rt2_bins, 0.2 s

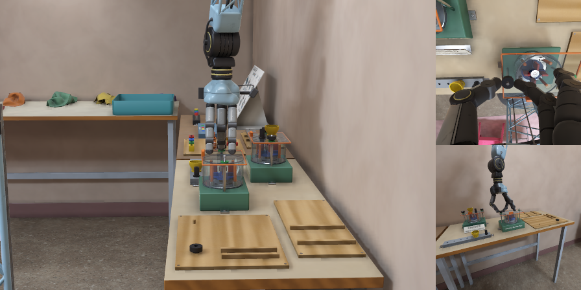R 551 -29 148, 0 -1 -100, -34 -94 1, 24, tips 0 -26 175, 30 99 175, 0 21 178, -30 95 176. Camera 5 -1648 484, 31 93 -20, 95 -31 0

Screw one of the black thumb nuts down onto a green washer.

0 128 128 129 128 129 173 215 128 127 128 128 128 128 128 128 128 128 128 128
